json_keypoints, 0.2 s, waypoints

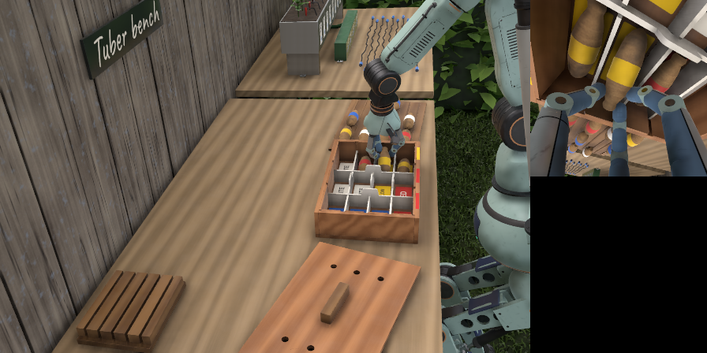R 303 21 68, 6 -27 -96, 99 10 3, 22, tips 0 -26 149, 15 11 147, -11 8 148. Base. Camera -30 1434 846, 38 -77 -50, -91 -40 -9
{"arm": {"points": [296.4, 53.3, 183.0, 281.9, 19.0, 67.0, 324.1, 23.2, 68.3], "thumb": [0.0, -25.9, 149.2], "index": [15.3, 10.5, 147.2], "middle": [-10.7, 7.8, 147.7]}, "base": [0.0, 0.0, 0.000]}

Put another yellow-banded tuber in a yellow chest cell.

{"arm": {"points": [296.2, 53.2, 183.5, 276.7, 18.4, 67.3, 329.2, 23.6, 68.9], "thumb": [0.0, -32.1, 147.0], "index": [19.8, 13.0, 147.2], "middle": [-15.3, 10.3, 147.7]}, "base": [-0.1, -0.3, 0.000]}
